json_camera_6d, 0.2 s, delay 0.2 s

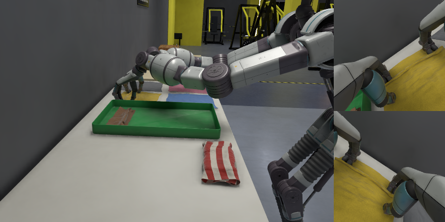R -203 -125 1761, -3 95 31, -100 -4 4, 39, tips 21 28 153, 30 88 155, 6 88 154. L -224 -62 1573, -2 95 33, 99 6 -12, 38, tips 21 -28 153, 30 -86 155, 6 -88 154. Base. Camera 465, 2 -95 -32
{"right": {"position": [-0.203, -0.125, 1.761], "rotation": [-0.054, 0.311, -0.949, -0.998, -0.045, 0.042], "gripper": 0.039, "thumb": [0.021, 0.028, 0.153], "index": [0.030, 0.088, 0.155], "middle": [0.006, 0.088, 0.154]}, "left": {"position": [-0.224, -0.062, 1.573], "rotation": [0.131, -0.321, 0.938, 0.991, 0.062, -0.117], "gripper": 0.038, "thumb": [0.021, -0.028, 0.153], "index": [0.030, -0.086, 0.155], "middle": [0.006, -0.088, 0.154]}, "base": [0.000, 0.000, 0.000]}

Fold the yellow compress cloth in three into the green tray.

{"right": {"position": [-0.196, -0.119, 1.763], "rotation": [-0.054, 0.313, -0.948, -0.998, -0.034, 0.046], "gripper": 0.027, "thumb": [0.021, 0.034, 0.153], "index": [0.030, 0.079, 0.154], "middle": [0.006, 0.081, 0.154]}, "left": {"position": [-0.217, -0.056, 1.573], "rotation": [0.130, -0.318, 0.939, 0.991, 0.059, -0.117], "gripper": 0.027, "thumb": [0.021, -0.033, 0.153], "index": [0.030, -0.078, 0.155], "middle": [0.006, -0.081, 0.155]}, "base": [0.000, 0.000, 0.000]}
